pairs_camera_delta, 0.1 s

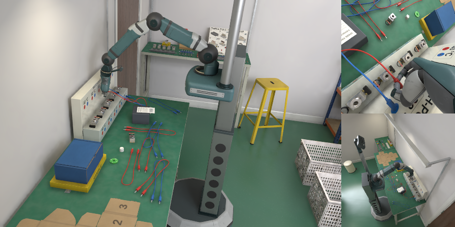R -407 -133 1968, -21 38 90, -13 90 -41, 1, tips 17 34 106, 19 55 108, 6 46 61. Base. Camera 1824, 8 -88 -47

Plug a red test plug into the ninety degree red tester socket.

position x=-8 y=-2 z=-1 rotation rx=-0.5 ry=+0.7 rz=+0.7 grip=-1 thumb thumb_x=+0 thumb_y=+9 thumb_z=-5 index index_x=+3 index_y=-15 index_z=-11 middle middle_x=+0 middle_y=+0 middle_z=+1
